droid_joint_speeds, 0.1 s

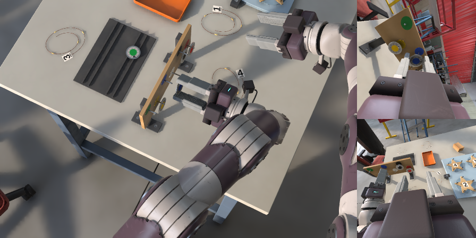R joints -1 50 26 50 -107 -62 64, 636 11 1085, 22 85 -48, 97 -26 -1, 50. L joints -33 67 18 70 109 -92 33, 499 155 998, 26 96 -11, 56 -6 83, 37. Torso joints 792. Base. Camera 70 77 2160, 29 6 -95, 20 -98 0

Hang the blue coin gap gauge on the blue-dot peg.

[0.00, 0.00, 0.00, 0.00, 0.00, 0.00, 0.00, 0.47, 0.02, 0.01, 0.02, 0.01, -0.02, 0.02, 0.03, 0.72, 0.000, 0.000, 0.000, 0.00]
